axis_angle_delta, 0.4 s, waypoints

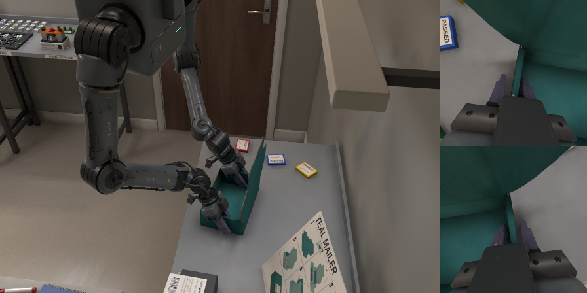R 312 -113 26, 51 -4 -86, 3 -100 6, 32. L 304 120 26, 50 7 -86, 3 -100 -7, 32. Base. Camera 590 -1003 1169, -25 72 -64, 94 33 0

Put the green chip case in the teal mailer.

right position: 0.1 -0.1 0.0; rotation: -0.30 -0.91 -0.29 0.6
left position: 0.1 -0.1 0.0; rotation: 0.23 -0.97 0.08 0.7
base: 0.0 0.0 0.0
